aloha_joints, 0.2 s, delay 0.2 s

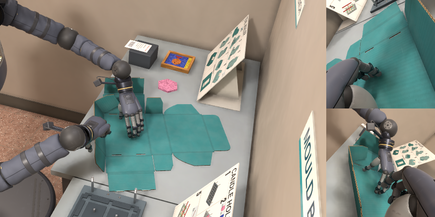R joints -2 44 10 118 89 -70 -42, 437 -247 875, 20 32 -93, 49 79 38, 54, tips 15 -1 125, 15 93 126, 6 44 74, -10 40 66, -22 39 59. L joints 58 10 -68 71 71 -56 -28, 562 -82 774, 3 -3 -100, -24 97 -4, 96, tips 16 14 122, 20 -98 126, 5 -105 125, -12 -106 122, -28 -105 102. Torso joints 631. Base. Camera 375 -1282 1838, 21 76 -62, 98 -18 11
[1.009, 0.183, -1.192, 1.233, 1.248, -0.980, -0.488, 1.00, 0.016, 0.014, 0.122, 0.020, -0.098, 0.126, 0.005, -0.105, 0.125, -0.012, -0.106, 0.122, -0.028, -0.105, 0.102, -0.029, 0.768, 0.168, 2.068, 1.548, -1.219, -0.732, 0.56, 0.015, -0.001, 0.125, 0.015, 0.093, 0.126, 0.006, 0.044, 0.074, -0.010, 0.040, 0.066, -0.022, 0.039, 0.059, 0.631, 0.000, 0.000, 0.000]

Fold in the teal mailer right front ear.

[1.003, 0.148, -1.222, 1.146, 1.251, -1.006, -0.519, 0.87, 0.014, -0.006, 0.127, 0.021, -0.093, 0.127, 0.007, -0.087, 0.130, -0.013, -0.106, 0.122, -0.028, -0.105, 0.102, -0.075, 0.703, 0.109, 2.008, 1.490, -1.156, -0.833, 0.50, 0.015, 0.002, 0.124, 0.015, 0.092, 0.125, 0.007, 0.044, 0.074, -0.011, 0.040, 0.066, -0.021, 0.039, 0.059, 0.629, 0.000, 0.000, 0.000]
